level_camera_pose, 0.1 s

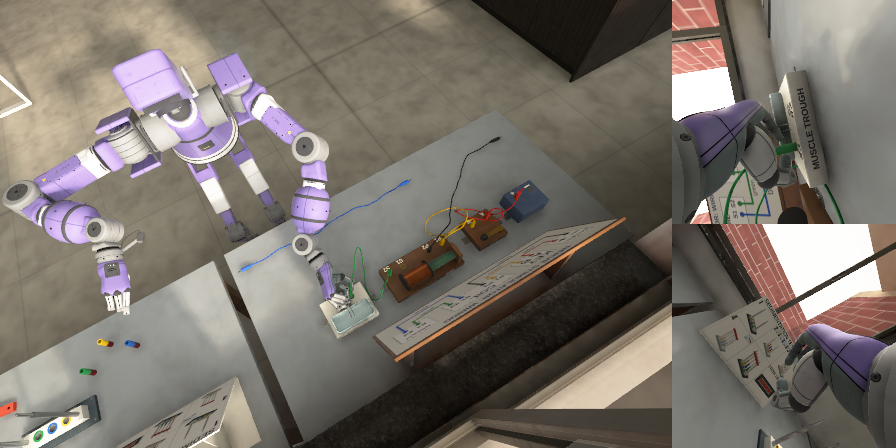R -680 916 244, -13 77 -63, 55 -47 -69, 13, tips 17 27 107, 17 67 108, 6 43 74, -10 40 66. L -76 1112 317, 86 47 -20, 21 5 98, 14, tips 17 -26 107, 17 -67 108, 7 -44 73, -10 -40 65. Base. Camera 1158, -10 88 45, 99 12 0
R330729311487577437555453431013t500500500i500500500m500500500r500500500 L481778329586547480521505598014t500500500i500500500m500500500r500500500 B500500500

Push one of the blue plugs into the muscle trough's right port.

Ri500499500 L477774330586547480520505598014i499499500
